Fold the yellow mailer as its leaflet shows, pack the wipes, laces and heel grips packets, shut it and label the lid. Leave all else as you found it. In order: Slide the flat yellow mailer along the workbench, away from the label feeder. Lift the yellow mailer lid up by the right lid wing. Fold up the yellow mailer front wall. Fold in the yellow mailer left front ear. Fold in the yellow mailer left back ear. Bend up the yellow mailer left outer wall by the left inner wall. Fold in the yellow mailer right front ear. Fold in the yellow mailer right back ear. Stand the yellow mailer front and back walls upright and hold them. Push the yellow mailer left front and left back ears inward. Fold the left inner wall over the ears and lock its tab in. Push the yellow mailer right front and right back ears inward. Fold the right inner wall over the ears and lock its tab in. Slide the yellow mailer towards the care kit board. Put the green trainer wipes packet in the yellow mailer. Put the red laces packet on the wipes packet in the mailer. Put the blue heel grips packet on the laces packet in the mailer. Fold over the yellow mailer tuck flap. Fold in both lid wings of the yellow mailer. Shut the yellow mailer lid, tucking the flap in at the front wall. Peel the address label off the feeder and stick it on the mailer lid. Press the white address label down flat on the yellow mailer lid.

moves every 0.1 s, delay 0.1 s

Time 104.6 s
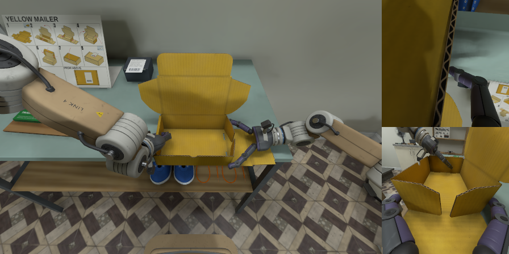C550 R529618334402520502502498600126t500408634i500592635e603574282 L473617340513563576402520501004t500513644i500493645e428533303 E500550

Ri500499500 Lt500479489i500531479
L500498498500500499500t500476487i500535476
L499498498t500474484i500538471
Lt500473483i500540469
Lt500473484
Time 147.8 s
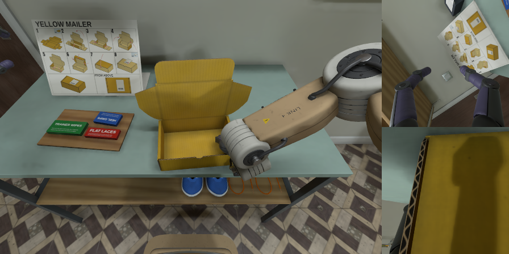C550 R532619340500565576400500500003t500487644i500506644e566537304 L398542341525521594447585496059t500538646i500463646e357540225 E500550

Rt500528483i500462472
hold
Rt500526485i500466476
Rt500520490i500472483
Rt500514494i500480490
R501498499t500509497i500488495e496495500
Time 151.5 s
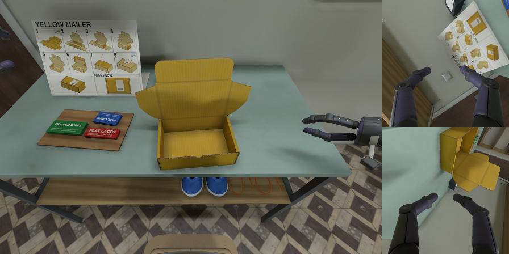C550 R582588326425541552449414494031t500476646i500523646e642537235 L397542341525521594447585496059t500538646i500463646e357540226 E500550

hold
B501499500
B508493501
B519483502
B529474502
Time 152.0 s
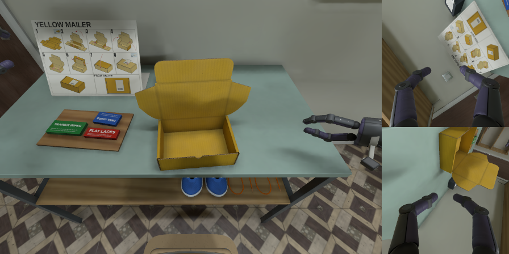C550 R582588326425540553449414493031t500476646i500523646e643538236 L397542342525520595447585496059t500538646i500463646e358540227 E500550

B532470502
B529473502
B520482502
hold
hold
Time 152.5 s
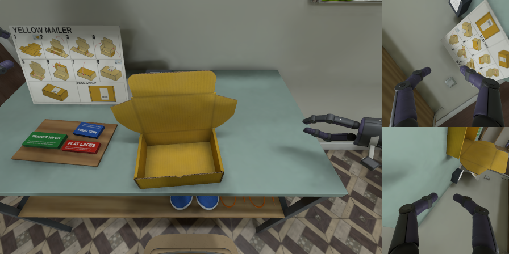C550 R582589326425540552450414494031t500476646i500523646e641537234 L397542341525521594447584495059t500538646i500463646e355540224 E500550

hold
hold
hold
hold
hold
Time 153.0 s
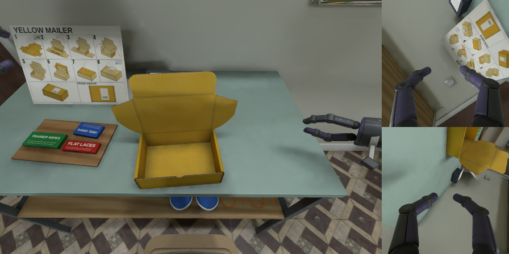C550 R582588326425540553449414494031t500476646i500523646e643537235 L397542341525521594447585496059t500538646i500463646e357540226 E500550

hold
hold
hold
E506499
E526495
E558488
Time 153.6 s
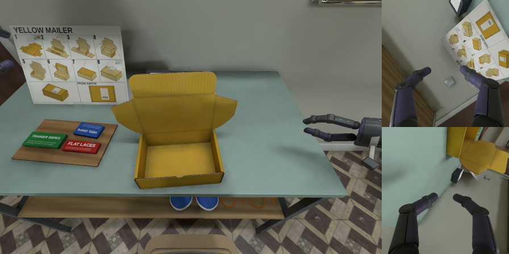C550 R583588326425540553449414494031t500476646i500523646e643538234 L398542342526521594447585496059t500538646i500463646e357540226 E500550

E590482
E612477
E616477
E602480
E571486
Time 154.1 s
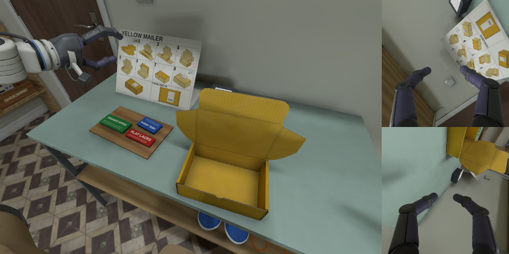C545 R616590279456540580452414517031t500476646i500523646e630539171 L456544373564521574450585519059t500538646i500463646e369542287 E526545

hold
hold
hold
hold
hold
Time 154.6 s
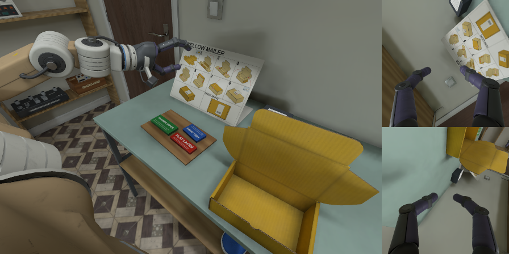C542 R624591248477540588457414528031t500476646i500523646e612540140 L493545379580521556457585531059t500538646i500463646e387543317 E540542

hold
L499500500501501501500t500501500i500499500
L497509502505506509500
L495519506509511517500t500502500i500498500
L495523507512514520500i500498500
L497525507512516521500t500502500i500497500
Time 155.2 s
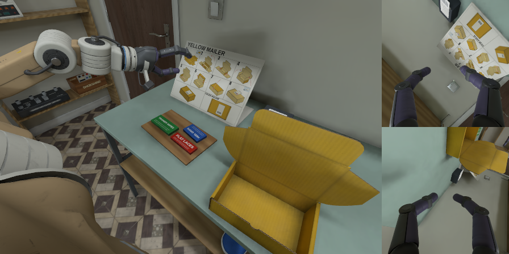C542 R624591248477540588457414528031t500476646i500523646e612540140 L492551381582529549448573544061t500540646i500462646e388542317 E540542

L497526506512517521500
L497525506512517520500t500502500i500497500
L497526506512518519500i500498500
L497525506511518518500t500502500i500498500
L496526506512519518500t500502500
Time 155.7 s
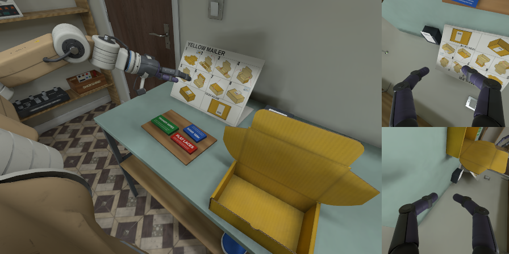C542 R624591248477540588457414528031t500476646i500523646e612540140 L491566384581550531446540575067t500542646i500458646e393538323 E540542

L495525505512520518500t500502500i500498500
L494525505511520517500t500502500
L494525506511520517500t500502500i500497500
L493525507511520517500i500498500
L492524507511521517500t500502500i500498500e526485516
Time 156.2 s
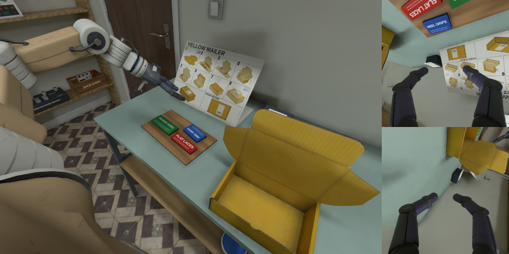C542 R624591248477541588457414528031t500476646i500523646e612540139 L488581387571569515471508595072t500545646i500456646e402533332 E540542

L491524506511521517500e528485515
L490521507511521517500t500502500i500498500
L489522506510521518500
L488520506509521518500t500502500i500497500
L488518506508521518500i500498500
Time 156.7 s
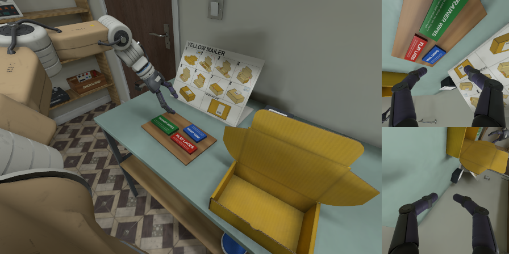C542 R624591248477541588457414528031t500476646i500523646e612540139 L482594391550586505512487598076t500547646i500454646e416527339 E540542

L487516505507521518500
L487514503506521519500
L487512502505520519500
L488509501503519518500
L489507500502518517500
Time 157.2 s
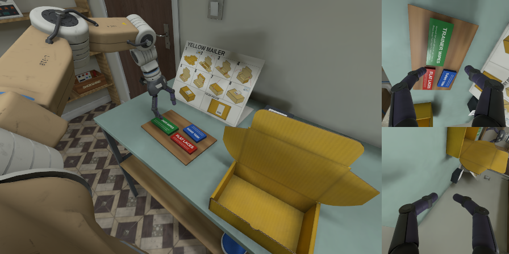C542 R624591248477541588457414528031t500476646i500523646e612540139 L474603393520598501553488584079t500548646i500452646e434522344 E540542

L491504498501515515500
L492502497501512512500
L495500498500507507500
hold
hold
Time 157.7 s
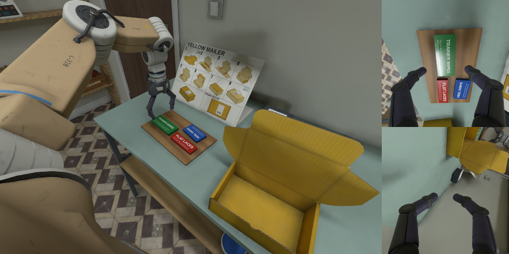C542 R624591248477540588457414528031t500476646i500523646e611540139 L470605393500600499571500570079t500548646i500452646e447520345 E540542

hold
hold
L499500499
L498500499
hold
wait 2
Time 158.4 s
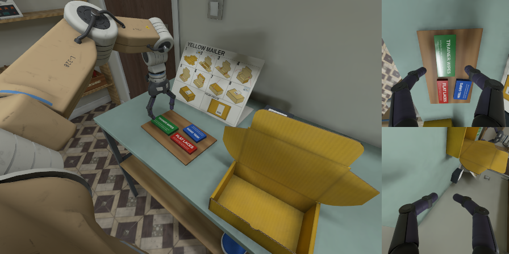C542 R624591248477540588457414528031t500476646i500523646e611540139 L470606393500600500571500570079t500548646i500452646e447521345 E540542

L499514500501501500500e501514503
L499529500t500499500i500502500e501525505
L498532500t500495500i500507500
L498526500t500497500i500503500
L499519499t500492500i500511500
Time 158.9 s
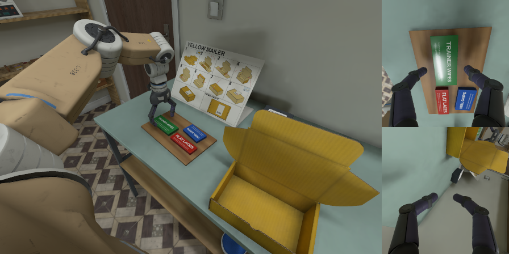C542 R624591248477541588457414528031t500476646i500523646e612540139 L470617393500600500572500570073t500546646i500456646e447528346 E540542

L499514499t500499500i500500501
L499508499i500499500
L499505499
L499502499
hold
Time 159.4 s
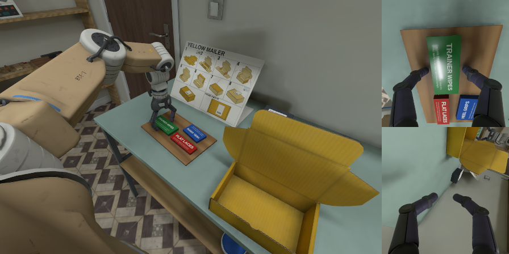C542 R624591248477540588457414528031t500476646i500523646e611540139 L470623394500600500572500570069t500543646i500458646e448533347 E540542

hold
Lt500494500i500506500
Lt500497500i500505500
Lt500485498i500522497
Lt500474494i500540489
Lt500464488i500551479
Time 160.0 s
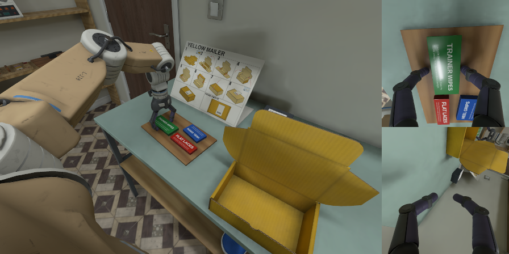C542 R624591248477540588457414528031t500476646i500523646e612540139 L470623394500600500572500570060t500538646i500462646e448533347 E540542

hold
L499498499t500465488i500546480
L499490499t500468489i500544482
L499480499t500471491i500540485
L499475499t500475493i500536488
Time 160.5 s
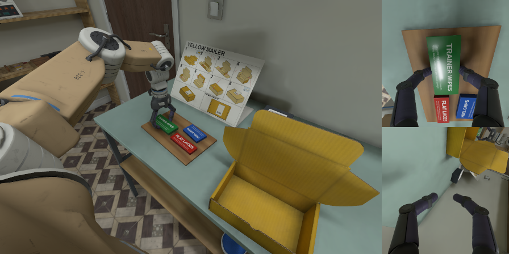C542 R624591248477540588457414528031t500476646i500523646e612540139 L470621394500600500572500570050t500534645i500467645e448532346 E540542

L499477498
L500485498
L499494499
L499498499
hold
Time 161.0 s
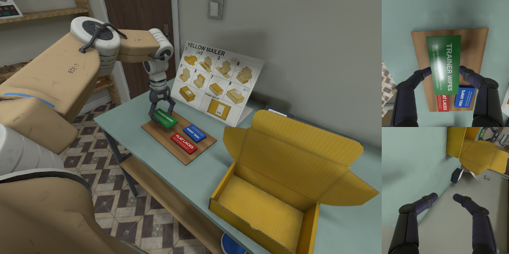C542 R624591248477540588457414528031t500476646i500523646e611540139 L470613394500600500572500570050t500534645i500467646e447527346 E540542

L501497495499499500500
L508490480494497497500
L516484463490495494500
L520481454488494494500
L523481452487495496500e491489497
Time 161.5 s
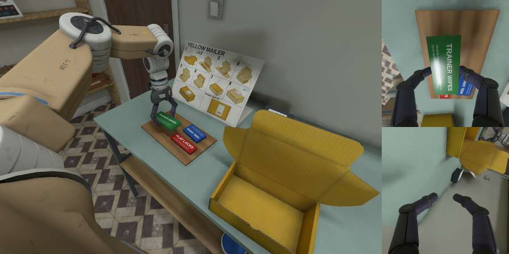C542 R624591248477540588457414528031t500476646i500523646e611540139 L475609383505599491568503573051t500534645i500467646e444525346 E540542

L523482452488497498500e498487497
L522482452489498499500e501487497
L521482451490499501500e502487497
L520482450491500502500e505485496
L520481449493501503500e509485496
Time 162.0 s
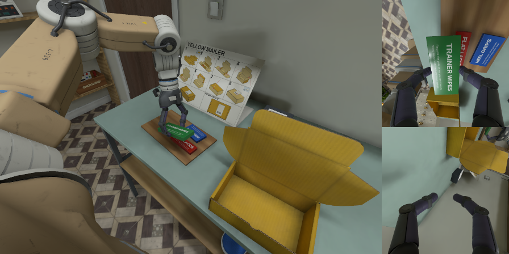C542 R624591248477540588457414528031t500476646i500523646e612541139 L487600358507596474565515575051t500534645i500467646e440518344 E540542

L518482449496502505500e512483495
L518483448498503506500e517484495
L519484447501503507500e523484494
L522487448505504507500
L527490450508504506500e541481488
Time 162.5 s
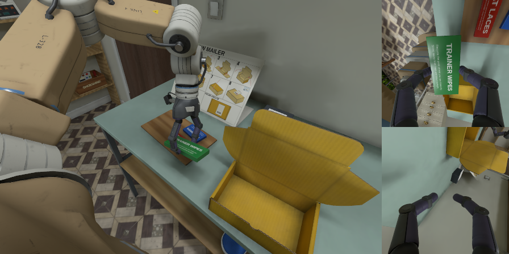C542 R624591248477540588457414528031t500476646i500523646e611540139 L497591331496596472565524572051t500534645i500467646e446509341 E540542

L534496454509503504500e549481483
L539500459509502502500e554487480
L543504465508500499500e553496480
L545507471507498497500
L546510476506496496500
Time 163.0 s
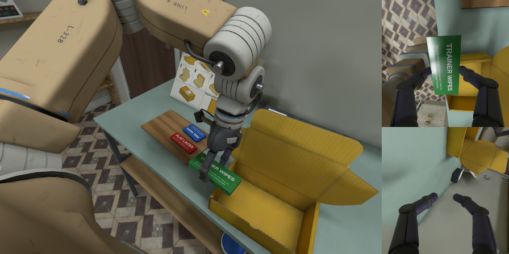C542 R624591248477540588457414528031t500476646i500523646e611541140 L517591310490599489567515573051t500534645i500467646e471502333 E540542

L548512478505495496500
L546513483504495496500
L542512488504495495500
L536511492504495495500
L530509495504496495500
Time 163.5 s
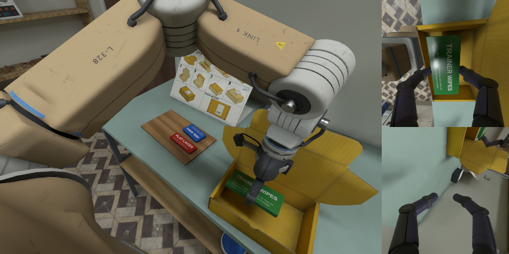C542 R624591248477540588457414528031t500476646i500523646e611540140 L541598301496600497561504579051t500534645i500467646e493507320 E540542

L517504498
L505500500
L499499501500499499500
hold
hold
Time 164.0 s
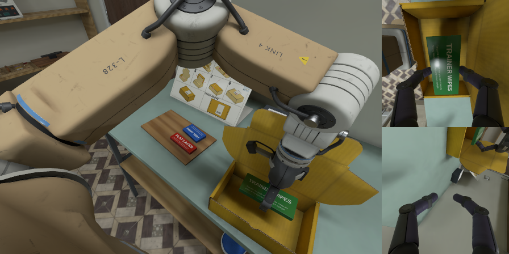C542 R624591248477540588457414528031t500476646i500523646e611540140 L548600301500600500558500582051t500534645i500467646e499510316 E540542

hold
Lt500476494i500536488
L498498500
L498498501
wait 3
L498510499
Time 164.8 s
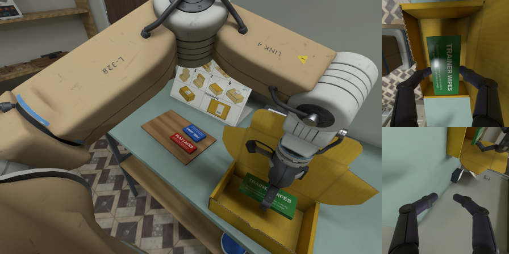C542 R624591248477540588457414528031t500476646i500523646e611540140 L548600301500600500558500582051t500534646i500467646e498510316 E540542

L498522499500501500500
L498527500
L499526500
L498526500501500499500e507516499
L498526500e506515499
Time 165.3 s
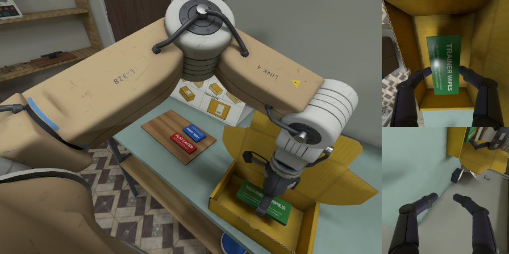C542 R624591248477540588457414528031t500476646i500523646e611540140 L548611301499600500559501581051t500534646i500467646e501517317 E540542

L498522499
L499518500
L499513500
L499509500t500481495i500527492
Lt500494499i500510499
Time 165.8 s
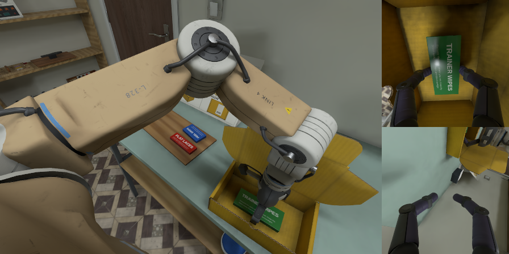C542 R624591248477540588457414528031t500476646i500523646e611540140 L548623301500600500559500581051t500534646i500467646e503524317 E540542

L498500500t500501500i500499500
Lt500503500i500497500
Lt500504500i500495500
Lt500507500i500491500
Lt500507500i500490501
